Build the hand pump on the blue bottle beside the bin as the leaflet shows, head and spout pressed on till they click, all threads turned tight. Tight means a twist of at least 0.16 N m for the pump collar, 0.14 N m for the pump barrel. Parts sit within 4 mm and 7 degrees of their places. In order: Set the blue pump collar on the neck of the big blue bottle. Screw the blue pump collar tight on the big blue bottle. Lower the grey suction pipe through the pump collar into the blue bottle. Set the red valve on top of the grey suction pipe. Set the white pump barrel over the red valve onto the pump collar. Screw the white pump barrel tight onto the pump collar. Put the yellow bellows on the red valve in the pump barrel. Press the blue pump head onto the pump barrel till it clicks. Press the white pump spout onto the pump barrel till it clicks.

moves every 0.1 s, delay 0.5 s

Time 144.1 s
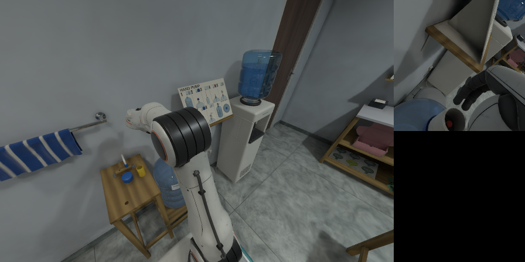C537 R455643402500600499571501570068t522522676i534611678m509611677r486557593l470556584e493542302

R502498500501476501500
R502499500501477501500
R502501500500481502500
R501501500500483502500
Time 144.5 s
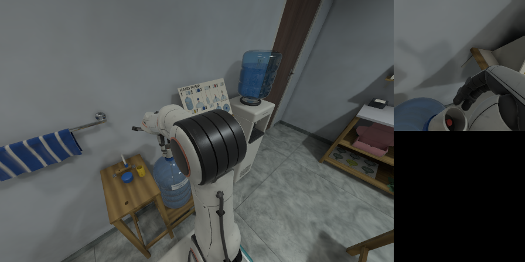C537 R455643402501600499515501599068t522522676i534611678m509611677r486557594l470555584e505537290

R501501501500483501500
R501501501500483501500
R501502501500483501500
R501501500500483501500
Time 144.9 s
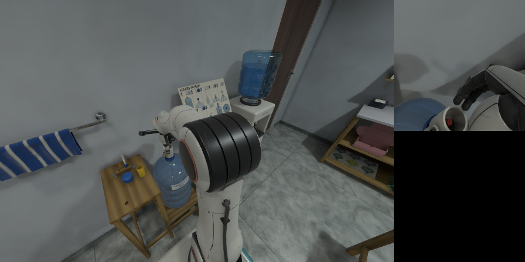C537 R455643402501600499479501598068t522522676i534611678m509611677r486557594l470555584e509536287

R501500500500482501500
R501499500500481501500
R500499501500480501500
R500499501500481501500
